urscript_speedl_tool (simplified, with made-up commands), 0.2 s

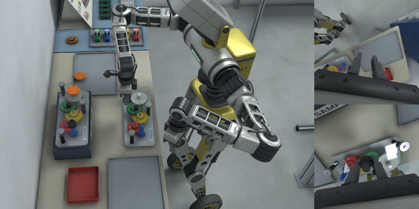R -73 1276 1126, 0 100 0, 1 0 100, 34. L 121 1140 786, 0 100 -1, -54 -1 -84, 26. Base. Camera 2261, 4 76 65, 100 -5 0

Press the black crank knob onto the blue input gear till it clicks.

right: speedl(in_tool([-0.123, -0.201, -0.009, -0.03, 0.01, -0.38]), a=5)
right: rq_move(255)
left: speedl(in_tool([0.000, 0.000, 0.000, 0.00, 0.00, 0.00]), a=5)
left: rq_move(195)
set_base([0.000, 0.000, 0.00])
